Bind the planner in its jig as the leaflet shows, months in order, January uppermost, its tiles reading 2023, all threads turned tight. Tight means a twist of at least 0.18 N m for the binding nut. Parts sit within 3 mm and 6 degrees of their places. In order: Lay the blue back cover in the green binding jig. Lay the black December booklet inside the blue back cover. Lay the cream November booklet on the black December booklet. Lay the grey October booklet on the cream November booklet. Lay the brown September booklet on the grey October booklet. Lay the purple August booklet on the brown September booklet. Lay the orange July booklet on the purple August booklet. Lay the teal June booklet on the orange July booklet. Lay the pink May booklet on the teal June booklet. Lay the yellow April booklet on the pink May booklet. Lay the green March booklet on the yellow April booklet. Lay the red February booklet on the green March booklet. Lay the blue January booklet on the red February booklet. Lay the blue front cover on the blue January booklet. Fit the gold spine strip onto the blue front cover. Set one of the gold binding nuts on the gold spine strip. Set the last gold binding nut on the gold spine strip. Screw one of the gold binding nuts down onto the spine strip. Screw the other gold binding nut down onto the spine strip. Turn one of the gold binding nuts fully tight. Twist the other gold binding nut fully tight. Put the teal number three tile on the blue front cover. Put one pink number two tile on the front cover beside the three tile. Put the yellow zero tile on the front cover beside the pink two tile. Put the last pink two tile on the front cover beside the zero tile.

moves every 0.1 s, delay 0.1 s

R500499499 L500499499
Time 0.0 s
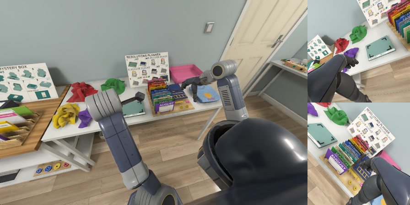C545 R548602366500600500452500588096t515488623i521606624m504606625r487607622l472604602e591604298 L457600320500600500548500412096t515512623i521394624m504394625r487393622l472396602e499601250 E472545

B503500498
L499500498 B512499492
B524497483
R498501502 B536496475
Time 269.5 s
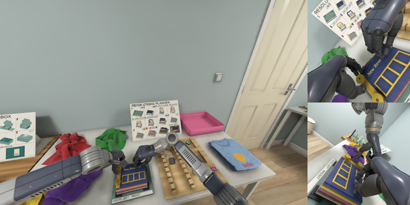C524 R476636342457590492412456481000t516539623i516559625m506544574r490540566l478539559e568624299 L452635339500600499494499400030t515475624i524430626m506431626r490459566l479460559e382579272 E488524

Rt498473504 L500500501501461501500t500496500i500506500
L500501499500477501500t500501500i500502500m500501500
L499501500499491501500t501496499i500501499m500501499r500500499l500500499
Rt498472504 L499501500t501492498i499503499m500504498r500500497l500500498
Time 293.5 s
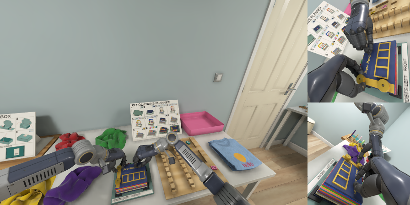C524 R476635341457590492412456481000t515538623i516559625m506544574r490540566l478539559e568624300 L452634339499600500434499425018t516471624i524438626m506437625r490459557l479459552e379569267 E488524

L499500501500538500500t498491498r500498499
Rt499470504 L499500501500542500500t498489497i499507498m500504498e514524518
L500501501499547499500e522516527
L500501501499552500500m500505498
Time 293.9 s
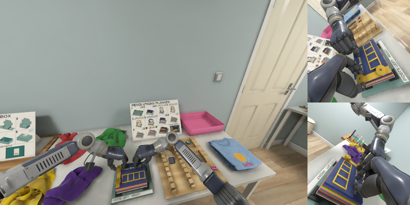C524 R476635341457590492412456481000t515538623i516559625m506544574r490540566l478539559e568624300 L451634339499600500404499472018t516471624i524438626m506437625r490457556l478459551e382578272 E488524

L500500501500555500500e538499540
Rt499471504 L500500501500555500500
L500500501499550500500
L501500501499543500500e540493526
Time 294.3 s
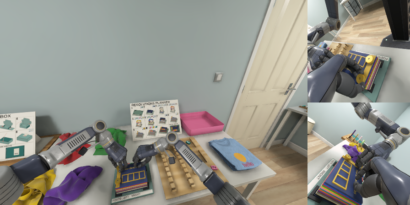C524 R476635341457590492412456481000t515538623i516559625m506544574r490540566l478539559e568624300 L451634339500600501413499550018t515470624i524438626m506436625r490457556l478459551e397579288 E488524

Rt499471504 L501500500500519500500t500495499i499504499m500502499
L501500500500488500500t500501500i500499500m500499500
Rt499471504 L500500500500465500500t500502500i500498500m500498500e471506481
Rt499472504 L500500500500452500500t500503500i500497500m500497500e460505470
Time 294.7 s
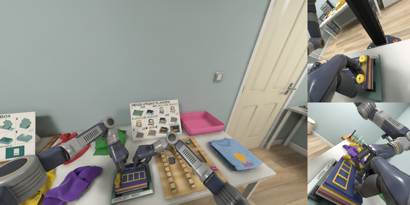C524 R476635341457590492412456481000t515539623i516559625m506544574r490540566l478539559e568624299 L451634338500600500429500571020t515471624i524437626m506436625r490457556l478459551e404579292 E488524

L500500500500447500500t500503500i500497500m500496500
L500500500500445500500i500497500m500497500e461502460
L500500500500447499500i500497500e468493464
L500500499501452499500i499497500r500501502l501502503e476482471
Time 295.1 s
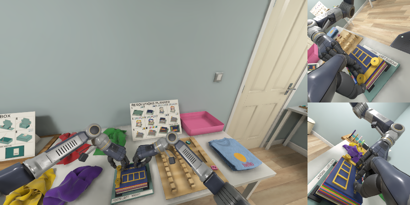C524 R476635341457590492412456481000t515539622i516559625m506544574r490540566l478539559e569624299 L451634339499600500400499501027t514474624i525433626m506432625r490457556l478459551e387580277 E488524

Rt499473504 L500500500501456500500m500499500r500502506l500502505e483469480
L500500500500463500500r500502504l500501504
L500500500500469499500r500502506l500501502e499466496
L500500500501471499500r500501505l500500502
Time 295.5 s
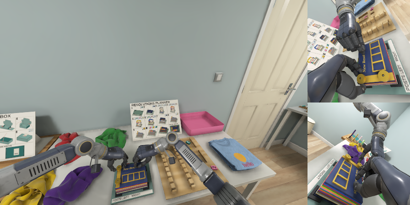C524 R476635341457590492412456481000t515539622i516559625m506544574r490540566l478539559e569624300 L451634339499600500421499439029t514475624i524430626m506431625r490459560l478460555e379569268 E488524

Rt499473505 L500500499500471500500e508469504
L501501498499471500500l501500502e505491505
Rt499474505 L501501500500471500500r500500501l501500502e500516505
Rt499473504 L500500501501470500500r500500501e500529507
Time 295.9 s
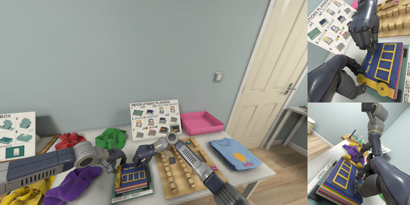C524 R476635341457590492412456482000t515540623i516559625m506544574r490540566l478539559e568624300 L451634338499600499454499411030t514475624i524430626m506431625r490460565l478461557e381558269 E488524

Rt499472504 L499500501500464500500l500500502e506532514
L500500501500456500500
Rt499472504 L500500501501454500500t501496500i500507499m500504500
Rt499471504 L500500501500458501500e529507532
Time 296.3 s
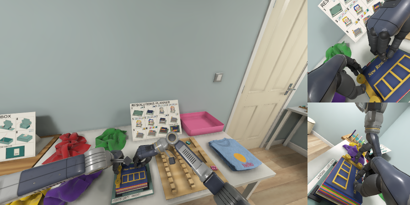C524 R476636341457590492412456481000t516539623i516559625m506544574r490540566l478539559e569624299 L452635339500600500508500400030t514475624i524430626m506431625r490460566l479461559e385570275 E488524

L500500500500470501500m500504500
L500500500500486501500t500501500i500502500m500504500
Rt499470504 Lt500497499m500501500
Rt498470503 Lt501493498i499502499m500501499r500500497l500500497
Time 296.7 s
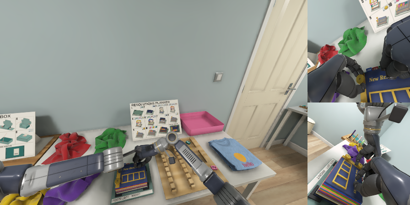C524 R476635341457590492412456482000t516539623i516559625m506544574r490540566l478539559e568624299 L451634339500600501550501413022t515473624i524437625m506435625r490460566l479461559e393572284 E488524

Rt498469503 L500501499499500500500t500494499i500501500l501500497
Li500502499m500502499r500500497
L499500500t500495499i500503499r500500497l501499498
Rt499470504 L499500501500508500500t500493499i499505499m500503500r500500497l500500498
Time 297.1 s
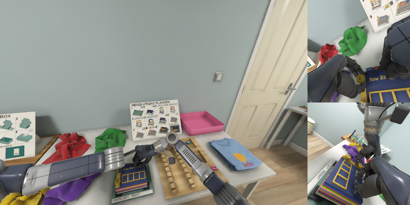C524 R476635341457590492412456481000t515539622i516559625m506544574r490540566l478539559e568624299 L452634339500600500550500413021t515471624i524436625m506435624r490460563l479461557e393572285 E488524

Rt499471504 L499500501500523500500m500503499l500500498e483496484
Rt499472505 L499501500500537500500t500492498m500503499r500500497l500500498
L499501499500546500500t500490497m500503499l500499498e471490466
Rt499473505 L499501499500547500500t500488497i499505499m500504499r500499497l500499498e476482469
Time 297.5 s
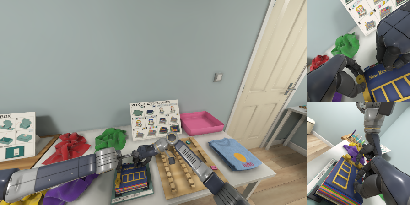C524 R476635341457590492412456481000t515539622i516559625m506544574r490540566l478539559e568624299 L452634339500600500520500402020t516472624i523438625m506436624r490460560l479460554e387571278 E488524

L498501500500541500500t499489497i499505498l500499498
L498500501500535499500i499506498
Rt499472504 L498500501500532499500r500499499l500499499
L498500501500532500500
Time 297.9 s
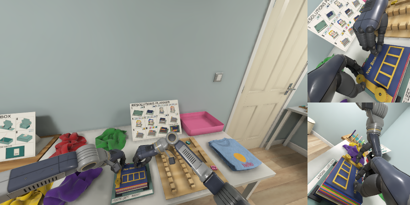C524 R476635341457590492412456481000t515539623i516559625m506544574r490540566l478539559e568624299 L452635338499600500459499409019t516470624i523437625m506436625r490459557l478459552e380566268 E488524

L498500501500532500500
Rt499471504 L499500501500532499500t498490497r499499499e501522502
L499500502500536499500
L499500502500541500500e512524516
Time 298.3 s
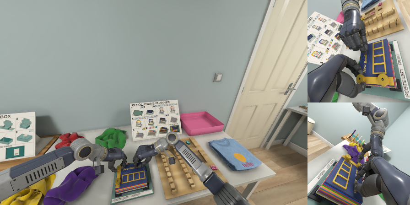C524 R476635341457590492412456481000t515539623i516559625m506544574r490540566l478539559e568624299 L451634338499600500421499438019t516470624i524437625m506436625r490458557l478458551e379572267 E488524

L499500501500544500500
L500500501500549500500e526510532
Rt499471504 L500500501499553500500
L500500501499555500500e541497540
